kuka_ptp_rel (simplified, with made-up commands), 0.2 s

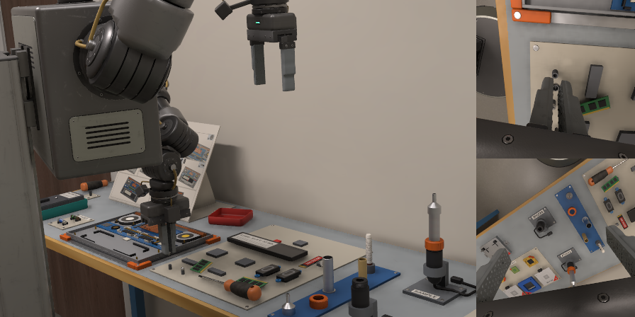R joints 152 12 -126 129 -38 37 -156, 369 -114 1291, 0 0 -100, 0 100 0, 110. L joints 64 50 -118 128 -59 -42 81, 264 308 859, 0 0 -100, 98 18 0, 8. Torso joints 880. Base. Camera -189 -1300 1457, 37 90 -23, 92 -39 -6

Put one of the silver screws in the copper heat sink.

R: PTP_REL {A1 0.04, A2 -0.17, A3 0.16, A4 -0.03, A5 0.03, A6 0.06, A7 0.23}
L: PTP_REL {A1 -0.37, A2 6.43, A3 1.03, A4 -1.62, A5 3.67, A6 2.32, A7 -9.44}
L: GRIP(5.7)
